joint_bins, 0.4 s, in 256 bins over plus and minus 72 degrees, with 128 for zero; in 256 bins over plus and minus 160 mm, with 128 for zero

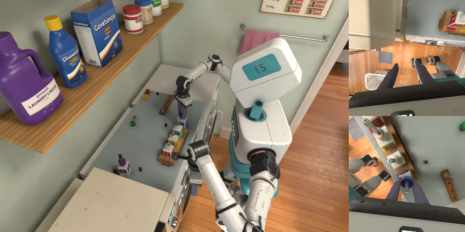R joints 106 55 -96 113 -79 93 -162, 416 -240 145, 0 0 -100, 63 -77 0, 37. L joints 122 67 -92 124 -64 105 -120, 326 278 239, 0 0 -100, 0 -100 0, 60. Torso joints 361. Base. Camera 354 735 1121, 8 -70 -71, -99 -10 -1

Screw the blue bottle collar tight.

128 128 128 128 128 128 149 60 128 128 128 128 128 128 128 119 128 128 128 128
